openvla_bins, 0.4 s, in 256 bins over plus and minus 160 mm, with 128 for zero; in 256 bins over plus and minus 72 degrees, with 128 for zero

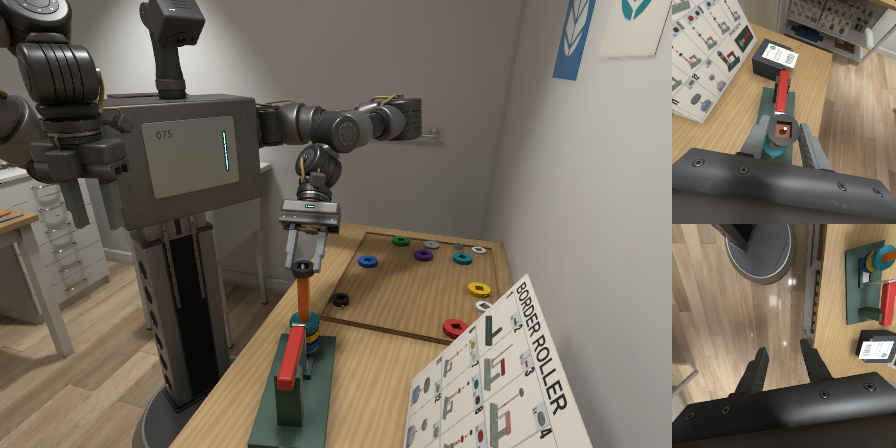R -365 -6 571, -1 92 40, 100 4 -6, 45. L -59 74 680, -12 91 -39, -99 -7 13, 40. Camera 1377, 1 -92 -40

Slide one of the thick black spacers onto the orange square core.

128 128 128 128 128 128 104 128 131 129 128 128 128 72
